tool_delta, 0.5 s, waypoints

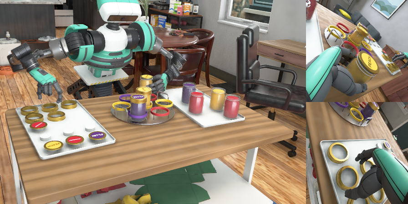R -416 524 1284, 2 100 0, 96 -2 -28, 79, tips 15 0 124, 24 94 126, 6 93 125, -10 40 66, -21 39 60. L -4 526 1536, -92 25 -32, -32 1 95, 59, tips 15 -10 124, 20 -85 125, 4 -85 125, -13 -85 121, -27 -81 109. Base. Camera 580, 2 37 93, 100 -6 0

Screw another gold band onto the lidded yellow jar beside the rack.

R499499536500500500501t500501500i500500500m500499500r500500499l500500500 L499500500500501500485t502459489i500523497m500514498r501507499l499500500 B500500500
